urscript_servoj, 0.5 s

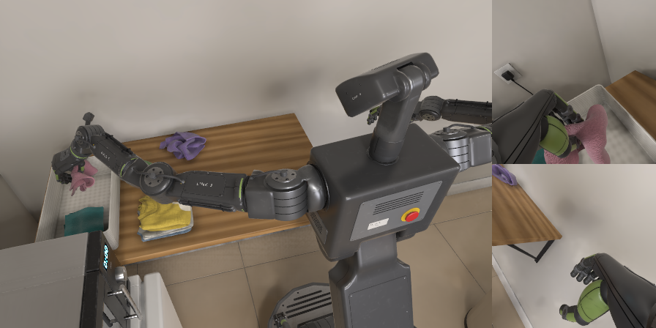R joints 58 93 -75 128 54 -26 32, 419 -312 998, 24 10 -96, 89 37 26, 52, tips 15 13 124, 21 80 125, 4 80 125, -13 81 122, -28 83 109. L joints 73 61 -53 32 38 -61 62, 512 774 1030, 21 6 -98, -11 -99 -9, 13, tips 7 -24 124, 25 -49 125, 4 -56 125, -13 -53 123, -28 -61 109. Torso joints 476. Base. Camera -444 442 1863, 68 -19 -71, -29 -95 -3
servoj([1.0053, 1.6267, -1.3140, 2.2374, 0.9508, -0.4507, 0.5556]) # right
rq_move(116) # right
set_thumb([0.015, 0.013, 0.124]) # right
set_index([0.021, 0.080, 0.125]) # right
set_middle([0.004, 0.080, 0.125]) # right
set_ring([-0.013, 0.081, 0.122]) # right
set_little([-0.028, 0.083, 0.109]) # right
servoj([1.2727, 1.0585, -0.9259, 0.5575, 0.6652, -1.0587, 1.0735]) # left
rq_move(220) # left
set_thumb([0.007, -0.024, 0.124]) # left
set_index([0.025, -0.049, 0.125]) # left
set_middle([0.004, -0.056, 0.125]) # left
set_ring([-0.013, -0.053, 0.123]) # left
set_little([-0.028, -0.061, 0.109]) # left
set_torso([0.476])
set_base([0.000, 0.000, 0.0000])

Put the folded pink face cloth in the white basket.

servoj([1.0051, 1.6276, -1.3141, 2.2383, 0.9504, -0.4503, 0.5560]) # right
rq_move(115) # right
set_thumb([0.015, 0.013, 0.125]) # right
set_little([-0.028, 0.082, 0.110]) # right
servoj([1.2185, 0.9919, -0.9097, 0.4096, 0.6679, -0.9254, 1.0693]) # left
rq_move(255) # left
set_thumb([0.017, -0.051, 0.117]) # left
set_index([0.020, -0.035, 0.119]) # left
set_middle([0.004, -0.050, 0.122]) # left
set_ring([-0.012, -0.048, 0.121]) # left
set_base([0.000, 0.000, 0.0001])
